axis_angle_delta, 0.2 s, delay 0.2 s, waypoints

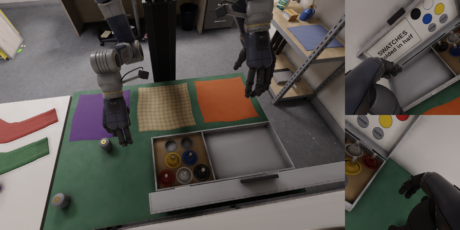R 520 -178 122, 9 1 -100, 100 1 9, 60, tips 15 9 124, 23 85 125, 6 84 125, -9 40 66, -21 39 59. L 458 211 254, 0 0 -100, -100 0 0, 96, tips 15 12 123, 21 -106 124, 4 -106 125, -13 -107 122, -28 -104 102. Base. Camera 798 -57 638, -53 7 -84, 14 99 -1

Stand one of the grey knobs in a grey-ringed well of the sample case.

right position: -0.5 -3.9 -0.3; rotation: -0.53 0.80 -0.28 0.2; gripper: 6.0; thumb: 0.0 0.0 0.0; index: 0.0 0.0 0.0; ring: 0.0 0.0 0.0; little: 0.0 0.0 0.0
left position: 0.0 0.0 0.0; rotation: 0.65 -0.76 0.04 0.1
base: 0.0 0.0 0.0
